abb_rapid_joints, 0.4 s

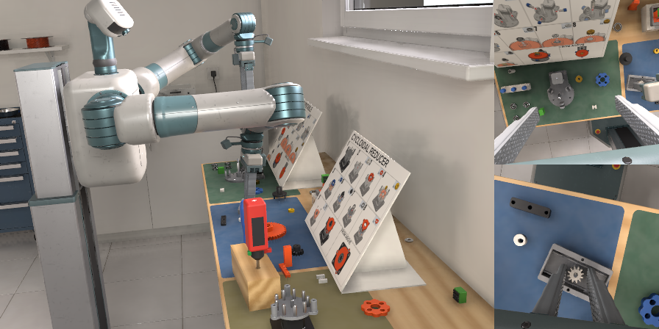R joints 93 6 -108 109 93 -72 -82, 436 66 20, -11 -1 -99, -5 100 0, 34. L joints 111 59 -83 117 112 -106 63, 484 321 311, 0 -1 -100, 1 -100 1, 128. Torso joints 636. Base. Camera 266 -1530 606, 10 96 -28, 99 -13 -6
T_ROB_R: MoveAbsJ [92.8,6.0,-107.8,108.8,93.0,-71.8,-81.8], vmax, fine, tool0;
T_ROB_R: g_MoveTo 33.9;
T_ROB_L: MoveAbsJ [111.1,58.5,-83.3,116.9,111.6,-106.2,62.7], vmax, fine, tool0;
T_ROB_L: g_MoveTo 128.0;
Set_torso [635.5];
Set_base [0.0,0.0,0.0];

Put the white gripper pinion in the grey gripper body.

T_ROB_R: MoveAbsJ [94.7,6.4,-105.8,108.8,95.3,-73.0,-81.7], vmax, fine, tool0;
